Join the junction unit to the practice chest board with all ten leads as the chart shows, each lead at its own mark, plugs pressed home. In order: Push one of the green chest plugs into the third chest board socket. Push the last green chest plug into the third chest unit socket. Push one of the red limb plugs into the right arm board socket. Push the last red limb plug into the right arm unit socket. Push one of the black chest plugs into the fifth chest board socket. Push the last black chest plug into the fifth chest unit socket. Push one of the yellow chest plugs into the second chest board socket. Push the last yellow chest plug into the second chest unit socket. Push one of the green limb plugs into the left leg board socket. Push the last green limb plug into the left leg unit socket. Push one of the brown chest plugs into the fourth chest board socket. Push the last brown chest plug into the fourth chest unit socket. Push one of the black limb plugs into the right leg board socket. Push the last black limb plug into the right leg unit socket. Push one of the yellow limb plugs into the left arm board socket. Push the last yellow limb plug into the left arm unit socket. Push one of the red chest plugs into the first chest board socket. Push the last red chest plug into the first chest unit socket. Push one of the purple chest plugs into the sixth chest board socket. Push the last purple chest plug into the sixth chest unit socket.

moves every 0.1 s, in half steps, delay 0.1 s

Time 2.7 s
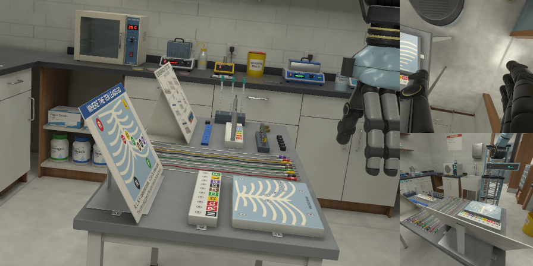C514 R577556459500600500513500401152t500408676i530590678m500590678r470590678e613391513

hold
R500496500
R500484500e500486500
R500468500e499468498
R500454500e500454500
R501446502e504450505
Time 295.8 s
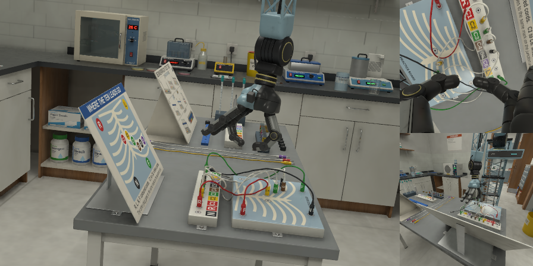C514 R542594584485598487410492544024t500475658i530623659m500523660r470625657e558411575

R466504559513450498500e495512504
R465506578517440500500e487522479
R462508590520430500500
R461514606518422504500
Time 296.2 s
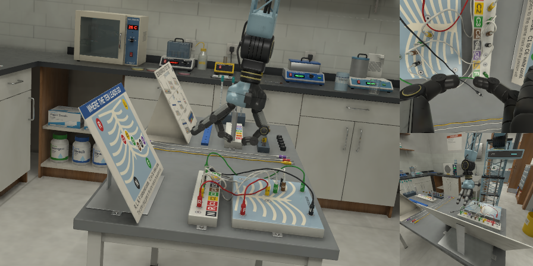C514 R535594598490599492401491506024t500475658i530623659m500523660r470625657e558413578

R458520622514418505500
R463544619506428505500
R468568595502444503500e490580574
R480578567501464504500e493582572
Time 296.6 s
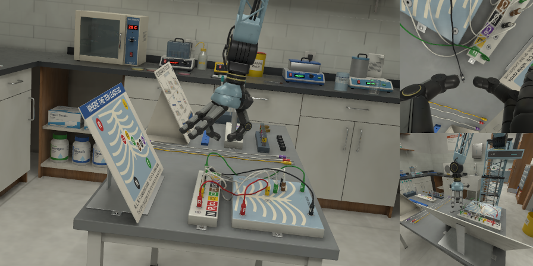C514 R527601620491599494412489454024t500475658i530623659m500523660r470625657e555423584

R487570547501478504500e496572555
R493552528500490503500e498552534
R495534514501496502500e499534523
R496516505
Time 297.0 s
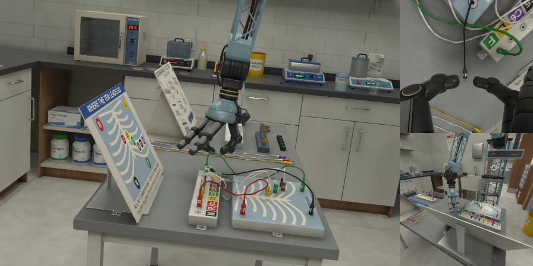C514 R524614629491599492420488441024t500475658i530623659m500523660r470625657e553438594

hold
R501500502
R500500500
hold
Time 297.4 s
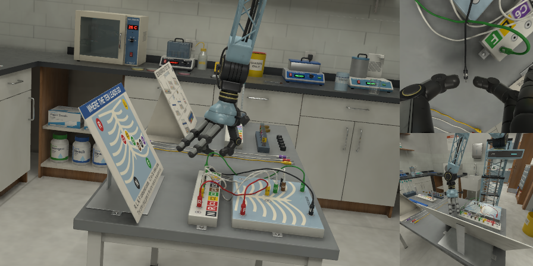C514 R524615630491599493420488441024t500475658i530623659m500523660r470625657e554440595

R497502500500498500500
R494512499500494500500
R490526500500492500500
R487544502500490500500
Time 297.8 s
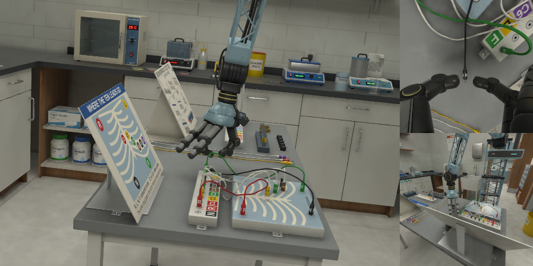C514 R524617630491599493421488439024t500475658i530623659m500523660r470625657e553441595

R490552503500490500500
R494546502
R498532501
R500522500
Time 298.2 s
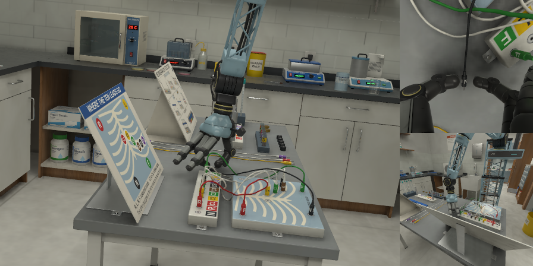C514 R522626630492599492425489435024t500475658i530623659m500523660r470625657e552451595

R502516499
hold
hold
Rt500502501i500502498m500497500
Rt500504501m500495500
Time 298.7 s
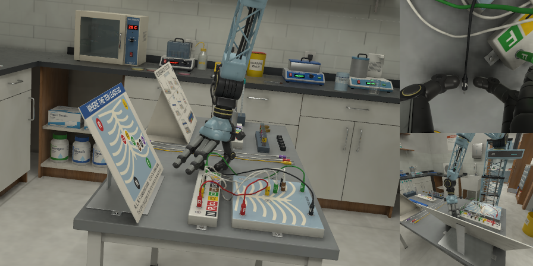C514 R522628630492599492425489435024t500476657i530623659m500523660r470625657e552453595

Rm500495500
Rt500503501m500495500
Rt500503501m500495500
Rm500495500
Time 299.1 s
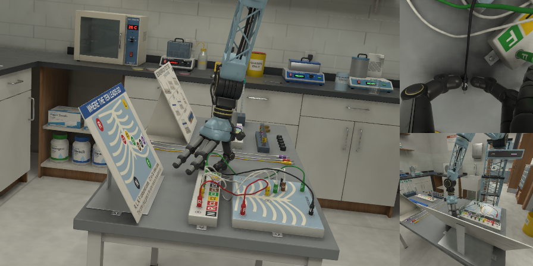C514 R522628630492599492425489435014t500480657i530622660m500517660r470625657e552453595

Rt500503501m500495500
Rt500503501m500495500
Rt500504500m500495500
Rt500501499m500496498
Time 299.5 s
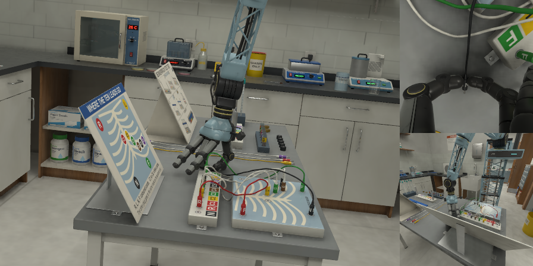C514 R522628630492599492425489435006t500483658i530622660m500512661r470625657e552453596

R500502500t500501498i500501499m500495496r500498502
R500498500i500500499r500497503
R500490500t500503499i500499500m500494497e504486509
R500478500m500496499r500498502e504478509
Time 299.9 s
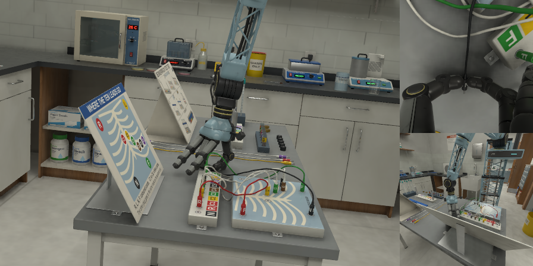C514 R522628630491599492425488435004t500483657i530619662m500510659r470623659e552453596

R500466500e503468500
R500452497t500504498i500504497m500494497r500498501e501458487
R500446497t500505498i500504497m500493497r500498502
R500452500i500503497m500492496
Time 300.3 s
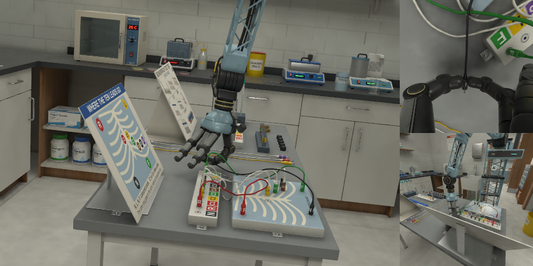C514 R522620630491599492425488435004t500483658i530617664m500510660r470619662e553447596

R501466502t500506497i500501499r500501499
R501484502m500490495r500501499
Rt500507496i500496503m500489494
hold
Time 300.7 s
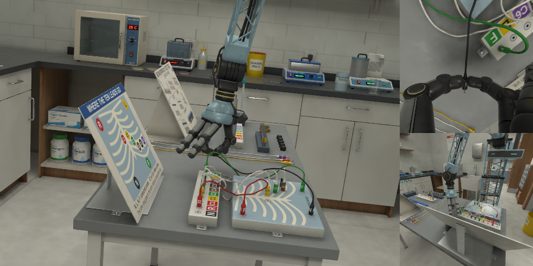C514 R522614630491599492425488435003t500483658i530619662m500510660r470616665e553441594

Rt500508496m500488493r500502499
Ri500496503m500487493
R499494496499500498500
R499486488498502497500t500509495i500497502m500486492r500499501
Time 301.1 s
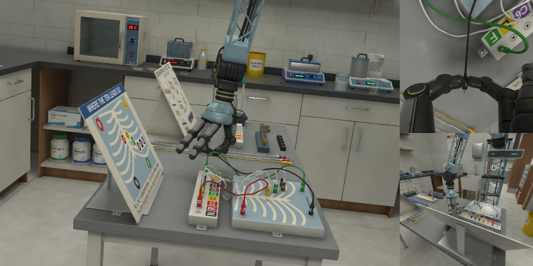C514 R522615630491599492425488435003t500484658i530613666m500510661r470616664e553441594

R497470475494502495500i500498501m500485491r500497502
R496454461490504490500
R495438442484506485500t500511494i500497502m500484490e492470439
R492432421480508480500i500496502m500483489r500497502e493470433
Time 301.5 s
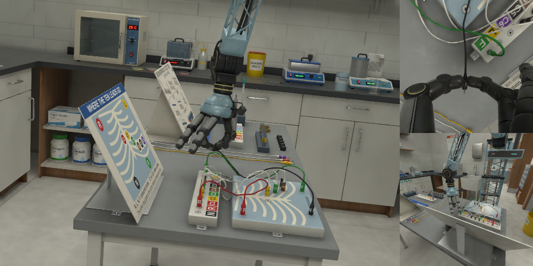C514 R521607624496599487423489438003t500483658i530610668m500510661r470613666e552437588

R489444397474510474500t500511493i500496503m500482489r500495503e493484436
R489464377469512471500e489510441
R487486363466514470500t500512493i500497502m500481488r500495503e488530459
R486496362464514472500t500513492i500499500m500480487r500495503
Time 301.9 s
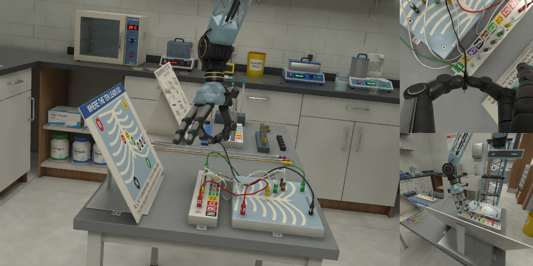C514 R519597603510595470417491446003t500484658i530607671m500510661r470609669e550434575

R487502361464514474500
R487504361462514476500i500498501m500479486r500496502
R489506357462514478500t500514491i500496502m500478485r500496502e493548500
R488504358463514480500e494548505
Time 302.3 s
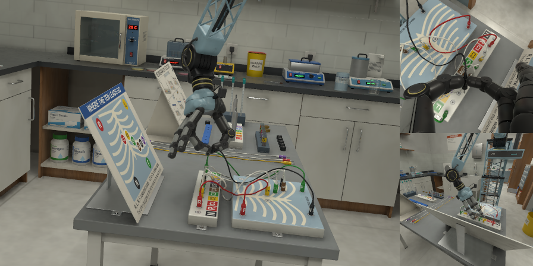C514 R517597574522582447411495456003t500484658i530604671m500510661r470604672e548442569

R489504359464516482500t500515491i500497502m500477484r500497501e494548502
R489504359464516482500e495552496
R488508365467514485500t500516490i500497501m500476483r500498501e494558499
R488514375471512487500i500497501m500475482r500498501e496558495
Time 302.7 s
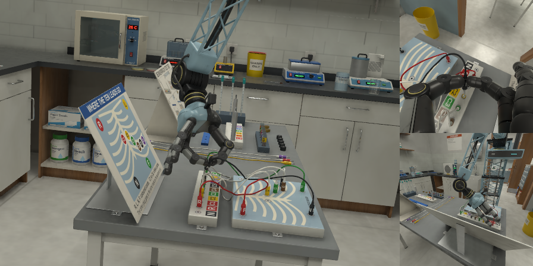C514 R514598546525565428406498466003t500484658i530601674m500510661r470600673e547451568

R490522398477510492500
R495532422482508493500t500517489i500498501m500474481r500497502
R497530448488506497500
R498524467492506499500t500517488i500497501m500473480r500497502
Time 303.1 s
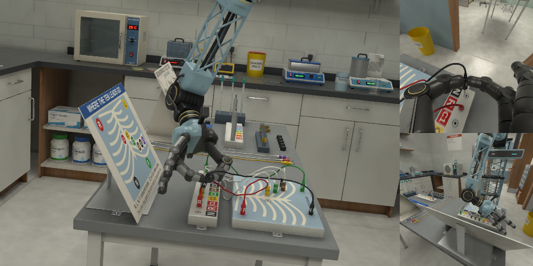C514 R513602526525552418404500471003t500484658i530598675m500510661r470598675e546462566

R498512484
hold
hold
hold
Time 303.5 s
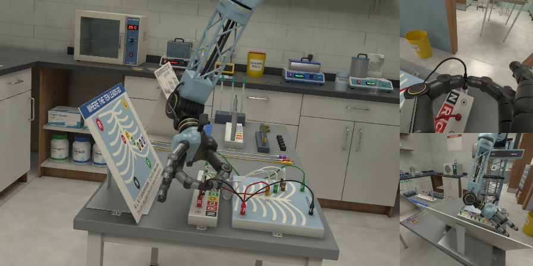C514 R512604523523550417404499473003t500484658i530595676m500510661r470595676e546466566

hold
R498514504
R496530508
R497542512
R495542511
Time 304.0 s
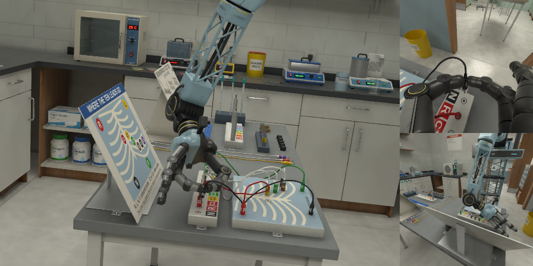C514 R512607524523550417404499473003t500484658i530595676m500510661r470595676e547469566

R499532506
R500520500t500518488i500499501m500471479r500499500
R500512500
R500512500
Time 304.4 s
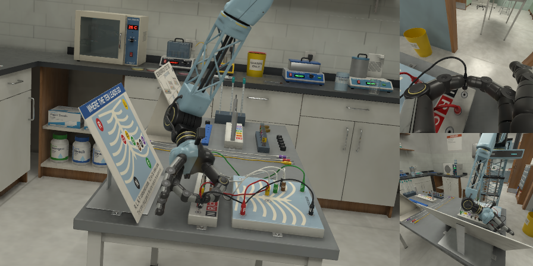C514 R512614525523550417404499473003t500484658i530595676m500510661r470595676e547477567

R500510503
R500508503
R499506508
R498504511
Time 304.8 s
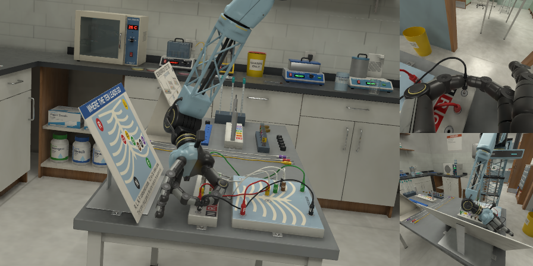C514 R511616526523551417404499473002t500484658i530594676m500510661r470594676e548478567

R496502515e502508516
R494502519e502510523
R494502522e503508518
R495504524
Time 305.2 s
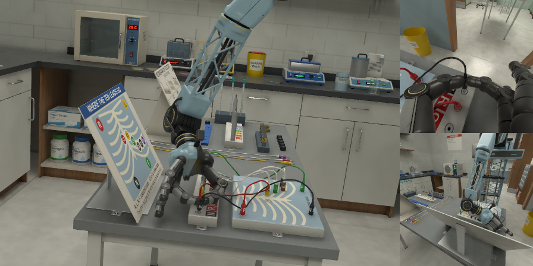C514 R511615527523550417404499473002t500484659i530594676m500509662r470594676e548478569

R495506524t500519487m500471478
R495508524
hold
hold
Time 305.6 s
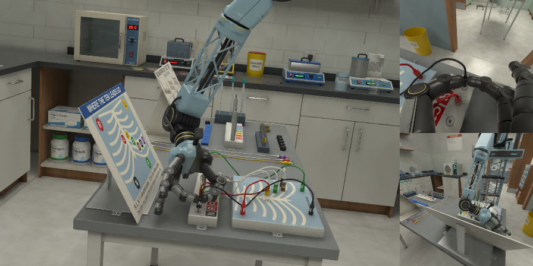C514 R510615529523550416404499473003t500484659i530594676m500510662r470594676e548479570

hold
hold
hold
R500506500
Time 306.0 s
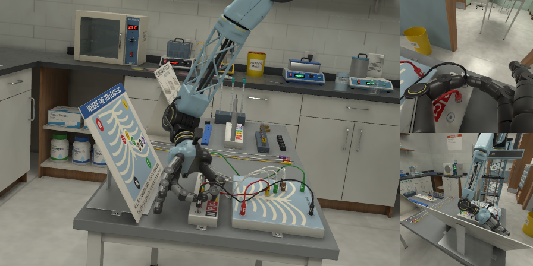C514 R510615530523550416404499473003t500484659i530594676m500510662r470594676e548479571

R500504497
R500508497
R500510500
R500512500
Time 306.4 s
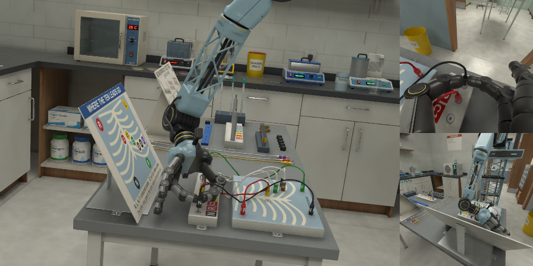C514 R510615530523550417404499473003t500484659i530594676m500510662r470594676e548479570

R500512503
R498512504
R498512504
hold
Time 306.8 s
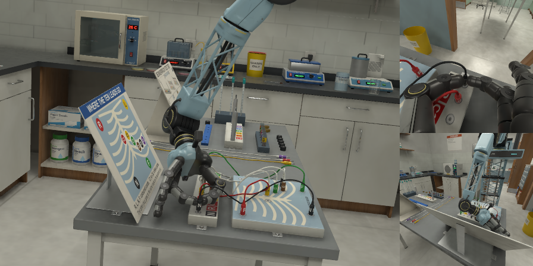C514 R510617530523550417404499473003t500484659i530594676m500510662r470594676e548481570

hold
hold
Rt500518488i500503499m500473479r500503499
Rt500509494i500515492m500486489r500514493
Rt500499498i500521488m500502496r500521487
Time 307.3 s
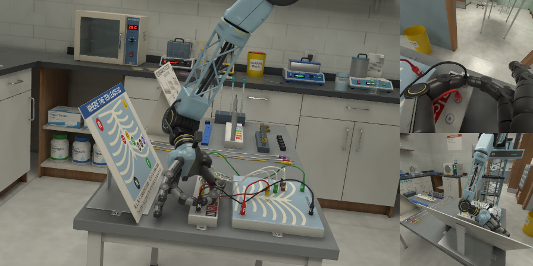C514 R510617530523550417404499473003t500484659i530595676m500510662r470595676e548481570

Rt500495500i500520487m500508498r500524484
R500506503t500495500i500516489m500509499r500518487
Rt500495500i500511491r500511492
Rt500498499m500503500
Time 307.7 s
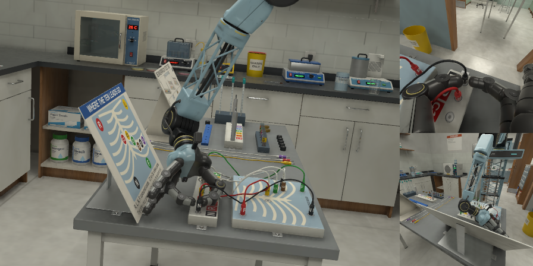C514 R510618530523551417404499473012t500481658i530618663m500516660r470620661e548482570

hold
Rt500501500
hold
hold
hold
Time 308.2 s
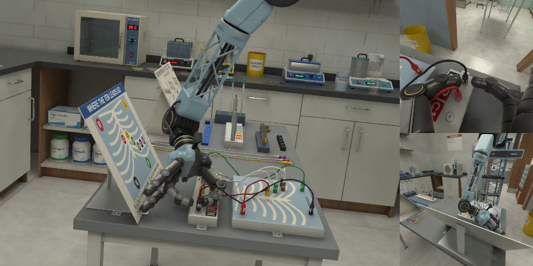C514 R510618530523551417404499473017t500479658i530624657m500519660r470624658e548482570

R500494497503500500500
R502484496511500502500
R502476493520500503500
R502472493522498503500
R502478496518498504500
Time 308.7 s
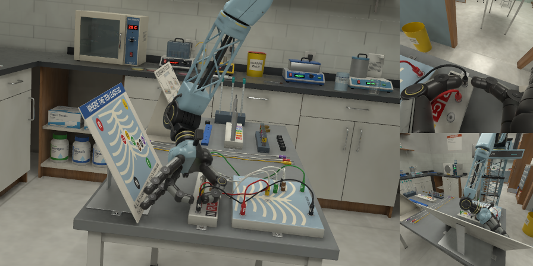C514 R510616530522556420404500473016t500479658i530624657m500519660r470624658e547475567

hold
hold
R500500500
hold
